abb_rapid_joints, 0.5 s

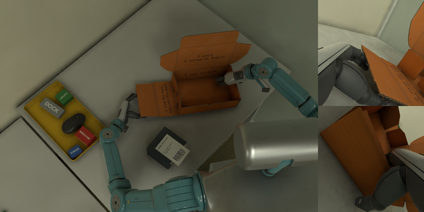R joints 53 24 -44 83 65 -62 -66, 591 -92 782, 40 2 -92, -1 100 2, 55, tips 15 11 124, 21 81 125, 4 82 125. L joints 16 36 -4 76 117 -47 -17, 542 287 785, 17 -92 -35, -99 -14 -9, 70, tips 15 -5 125, 21 -89 125, 4 -89 125. Torso joints 236. Base. Camera -79 329 2180, 40 -7 -92, -18 -98 -1
T_ROB_R: MoveAbsJ [52.7,24.3,-44.1,82.6,65.3,-61.5,-66.1], vmax, fine, tool0;
T_ROB_R: g_MoveTo 55.5;
T_ROB_R: Set_thumb [15.1,11.2,124.1];
T_ROB_R: Set_index [20.7,81.2,125.0];
T_ROB_R: Set_middle [4.0,82.2,125.2];
T_ROB_L: MoveAbsJ [15.9,35.8,-3.7,76.1,117.0,-46.6,-16.5], vmax, fine, tool0;
T_ROB_L: g_MoveTo 69.6;
T_ROB_L: Set_thumb [15.2,-4.6,124.7];
T_ROB_L: Set_index [20.6,-89.1,124.7];
T_ROB_L: Set_middle [4.1,-89.2,125.4];
Set_torso [236.4];
Set_base [0.0,0.0,0.0];

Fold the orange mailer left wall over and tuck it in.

T_ROB_R: MoveAbsJ [52.7,22.9,-44.7,79.6,65.3,-60.9,-67.3], vmax, fine, tool0;
T_ROB_R: g_MoveTo 56.5;
T_ROB_R: Set_thumb [15.2,11.1,124.1];
T_ROB_R: Set_index [21.5,83.2,125.8];
T_ROB_R: Set_middle [4.1,82.1,124.8];
T_ROB_L: MoveAbsJ [16.2,35.8,-3.8,75.7,116.9,-46.7,-16.6], vmax, fine, tool0;
T_ROB_L: g_MoveTo 70.3;
T_ROB_L: Set_thumb [15.4,-4.6,124.6];
T_ROB_L: Set_index [21.5,-89.2,125.6];
T_ROB_L: Set_middle [4.1,-89.4,125.4];
Set_base [0.0,0.1,0.0];
